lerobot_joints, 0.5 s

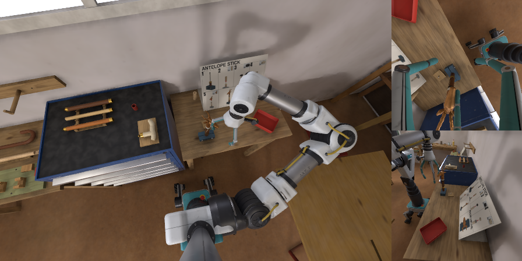R joints 133 61 -96 116 -65 103 115, 411 -214 1019, 0 0 -100, -55 84 0, 111, tips 0 -61 200, 53 31 200, -54 34 199. Torso joints 218. Base. Camera 183 -18 1713, 35 -6 -93, -18 -98 0
{"j1.pos": 132.6, "j2.pos": 60.5, "j3.pos": -95.9, "j4.pos": 116.3, "j5.pos": -65.4, "j6.pos": 102.9, "j7.pos": 114.7, "grip.pos": 64, "thumb_x.pos": 0.0, "thumb_y.pos": -61.3, "thumb_z.pos": 199.8, "index_x.pos": 52.7, "index_y.pos": 30.9, "index_z.pos": 199.8, "middle_x.pos": -54.3, "middle_y.pos": 33.9, "middle_z.pos": 199.0, "t1.pos": 218.1, "forward.pos": 0.0, "left.pos": 0.0, "turn_left.pos": 0.0}

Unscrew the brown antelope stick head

{"j1.pos": 130.2, "j2.pos": 52.9, "j3.pos": -97.8, "j4.pos": 103.8, "j5.pos": -68.4, "j6.pos": 101.9, "j7.pos": 108.9, "grip.pos": 62, "thumb_x.pos": 0.0, "thumb_y.pos": -61.5, "thumb_z.pos": 199.8, "index_x.pos": 52.9, "index_y.pos": 31.2, "index_z.pos": 199.8, "middle_x.pos": -51.4, "middle_y.pos": 30.5, "middle_z.pos": 200.0, "t1.pos": 217.3, "forward.pos": -0.1, "left.pos": 0.2, "turn_left.pos": 0.0}
